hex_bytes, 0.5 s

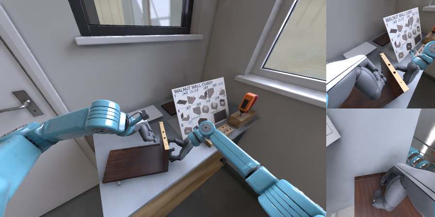R 9 473 320, -95 17 26, -4 76 -65, 12, tips 18 28 106, 17 67 107, 6 43 74. L -36 352 277, 54 83 -16, 10 -25 -96, 0, tips 21 -44 80, 17 -47 124, 6 -43 74. Base. Head 19 36. Camera 1306, 0 58 81, 100 0 0

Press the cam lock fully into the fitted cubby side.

800800800800800800DED8008008008008008008008008005A953DBD976794F669FFF800800800800800800800800800800800800800800
